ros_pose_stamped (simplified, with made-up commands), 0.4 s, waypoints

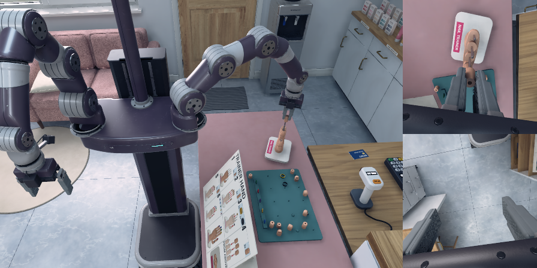R 341 -230 409, 0 0 -100, 0 100 0, 94. L -115 636 253, 1 -1 -100, 37 93 0, 16. Base. Camera 834 220 1105, -71 1 -70, 4 100 -3
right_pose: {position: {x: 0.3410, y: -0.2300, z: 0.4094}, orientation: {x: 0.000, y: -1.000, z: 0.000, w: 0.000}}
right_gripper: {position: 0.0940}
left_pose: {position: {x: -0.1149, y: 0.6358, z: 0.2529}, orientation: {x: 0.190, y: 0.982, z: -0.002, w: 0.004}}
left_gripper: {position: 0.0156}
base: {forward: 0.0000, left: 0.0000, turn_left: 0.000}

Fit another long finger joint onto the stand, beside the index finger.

right_pose: {position: {x: 0.3410, y: -0.2302, z: 0.4093}, orientation: {x: 0.000, y: -1.000, z: 0.000, w: 0.001}}
left_pose: {position: {x: -0.1151, y: 0.6353, z: 0.2387}, orientation: {x: 0.190, y: 0.982, z: -0.002, w: 0.004}}
left_gripper: {position: 0.0004}
